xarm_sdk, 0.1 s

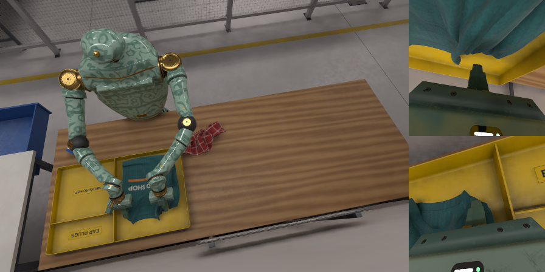R 708 -122 23, 60 2 -80, 1 -100 -2, 0. L 716 88 57, 55 -1 -84, 0 100 -1, 0. Base. Camera 852 290 1137, -42 5 -91, 18 98 -3
right.set_servo_cartesian([708.1, -122.5, 22.7, -178.8, -36.7, -0.3])
right.set_gripper_position(0)
left.set_servo_cartesian([715.6, 87.7, 57.2, -179.1, 33.3, -179.3])
left.set_gripper_position(0)
base.move(0.0, 0.0, 0.0)

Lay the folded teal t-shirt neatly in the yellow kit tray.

right.set_servo_cartesian([708.3, -122.7, 20.4, -178.7, -36.5, -0.4])
right.set_gripper_position(28)
left.set_servo_cartesian([714.8, 94.5, 44.1, -178.9, 31.4, -179.2])
left.set_gripper_position(4)
base.move(0.1, 0.1, 0.0)
